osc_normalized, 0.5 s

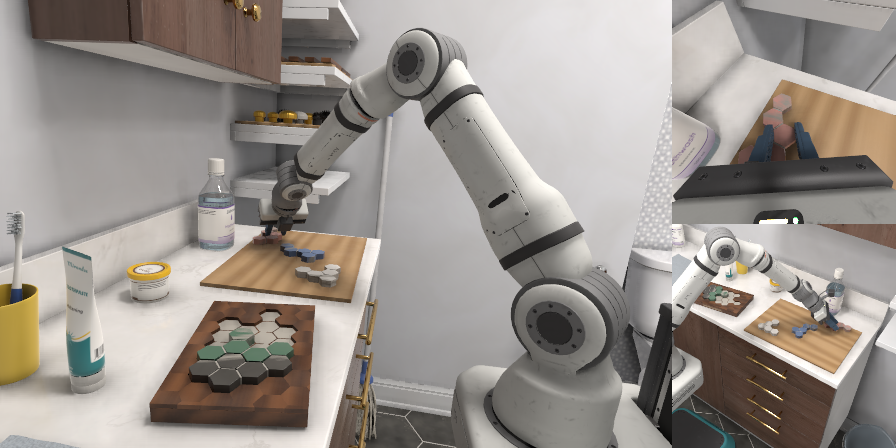R 583 -478 930, 35 -63 -69, -88 -48 0, 29. Camera 306 523 1213, 12 -96 -24, -99 -14 6

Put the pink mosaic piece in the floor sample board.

[-0.161, 0.506, 0.203, 0.029, -0.001, 0.002, 0.66]
